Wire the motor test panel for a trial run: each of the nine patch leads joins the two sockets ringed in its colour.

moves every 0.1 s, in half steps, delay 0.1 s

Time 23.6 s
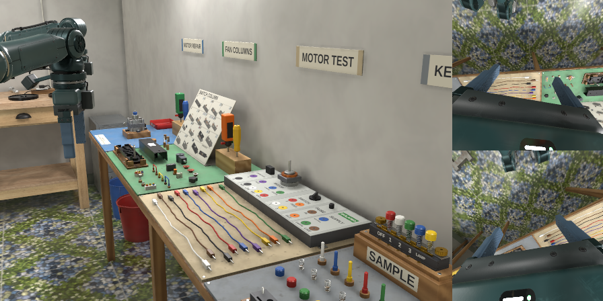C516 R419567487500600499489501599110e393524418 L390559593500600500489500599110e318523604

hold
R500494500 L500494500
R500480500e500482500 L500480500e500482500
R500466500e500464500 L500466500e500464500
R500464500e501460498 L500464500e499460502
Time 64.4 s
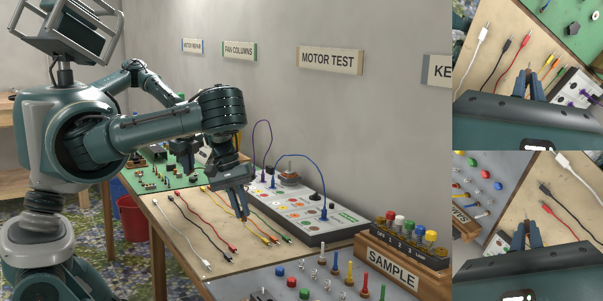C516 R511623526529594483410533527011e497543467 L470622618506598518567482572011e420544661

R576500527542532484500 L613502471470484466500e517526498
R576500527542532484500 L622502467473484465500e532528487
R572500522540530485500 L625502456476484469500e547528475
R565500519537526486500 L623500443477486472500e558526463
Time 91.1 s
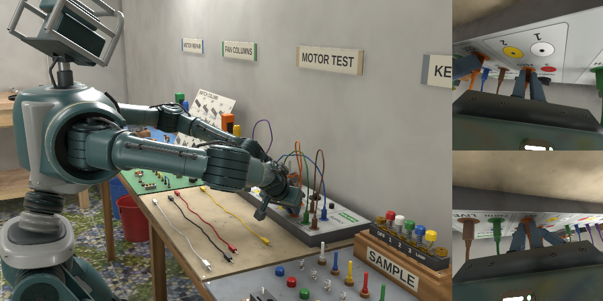C516 R547635561542570558419500559011e498570463 L555634583571570492511500599011e453577624

hold
hold
R501498498499500502511 L500498500500500500511
R501500498
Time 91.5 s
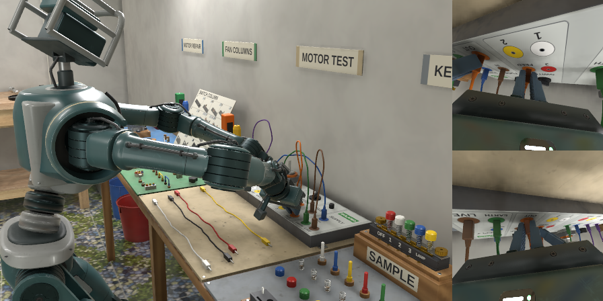C516 R547635561542570557419500558011e498570463 L555634583570571492511500599011e453577623

hold
R498502499 L497502501
R490488490e497488489 L483488498
R481472481498500499500e490480472 L465474497
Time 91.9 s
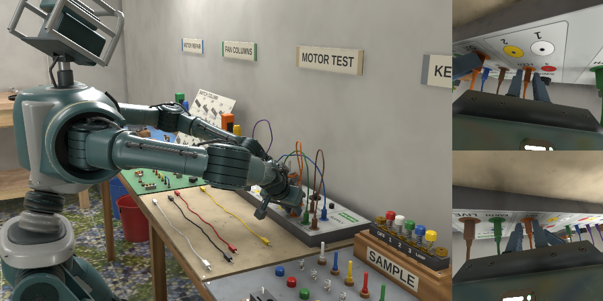C516 R547634560541571557419500558022e499570463 L554633583570571492511500599022e453577624

R471464469494498499500e487474464 L438466501504504505500
R464468461486494501500 L418470506509508514500
R463480460471486503500 L404480519516514525500e475448552
R464492461457478504500 L397492532525520534500
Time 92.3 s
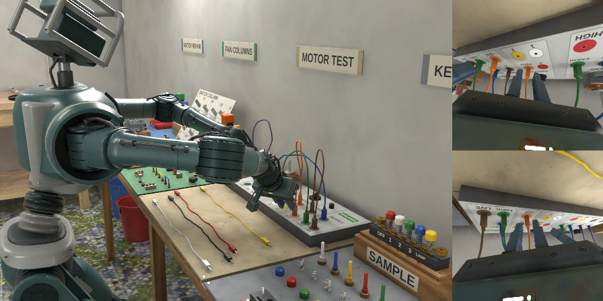C516 R540627553539575553417504556022e496564457 L540626584565575493515496599022e449570634

R461498454452476506500 L388500540529522540500
R454500451453476507500 L379502544529522540500
R450500449456478506500 L374502546527522539500
R449500446457478504500e499470506 L373502548525522538500e461462538
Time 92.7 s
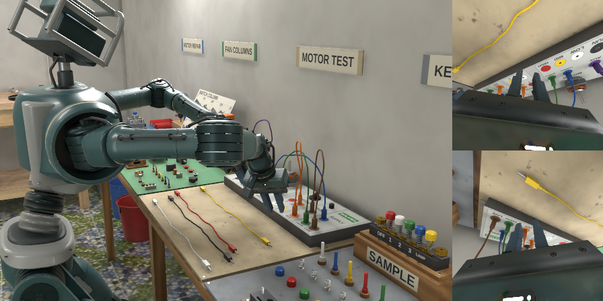C516 R531627543529591530408517536022e495556457 L514626593542591501534483592022e443560644

R448502445457478504500 L375502552526520536500e465464531
R448502445456480506500 L378502555526520536500e463470530
R449500443454478505500 L380504561527522539500e465474527
R449500443452476506500 L384502565528524542500e472480519
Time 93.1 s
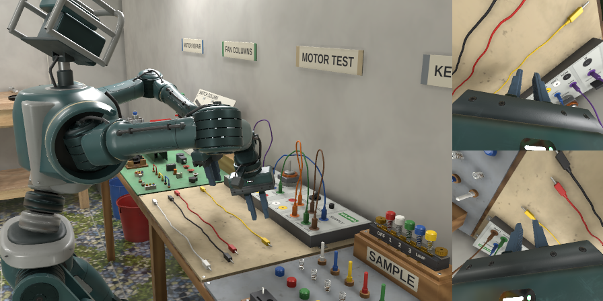C516 R519627530522597502403522514022e495550458 L487626604518597515554478581022e434552652

R449502443450476505500 L392502563529524543500e480482512
R450506449450476505500 L400506556529524543500e493488501
R455506456452476506500 L413508540529524543500e506490492
R458508464454478505500 L426508529529522540500
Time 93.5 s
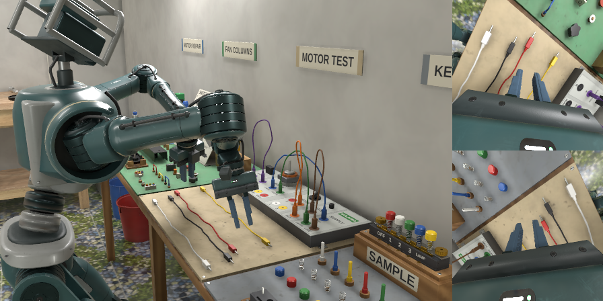C516 R508627518521593470402518488022e497546465 L464626617493593535574482565022e429548655

R464510474457480504500 L445510514526520536500
R471512482461482504500 L462512503523518533500
R481512490467484503500 L477512497519516528500
R488512493473486504500 L485512494516514525500
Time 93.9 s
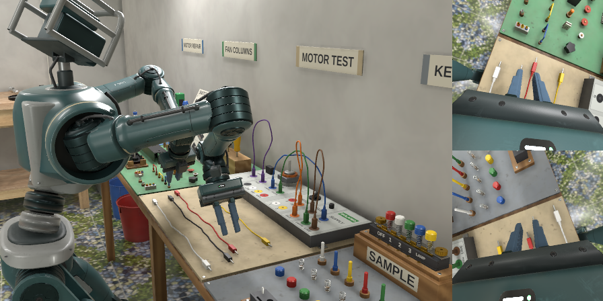C516 R501629513525581446405508468022e500545478 L453629620477581554586492550022e436549650

R492512498478490502500 L491512495513512518500
R494512499481492501500 L495512497510508515500
R498514499488494501500 L498514499506506510500
R500514500495498502500 L500514500504504505500
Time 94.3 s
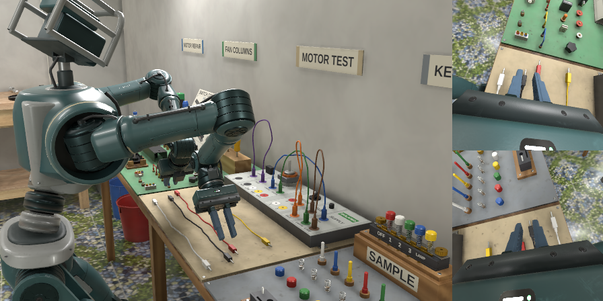C516 R499632512528571436408500460022e502548489 L451631619471572563590499543022e442552643

R500510500 L500510500
hold
L500500500
hold
R500502500500498500500 L500502500
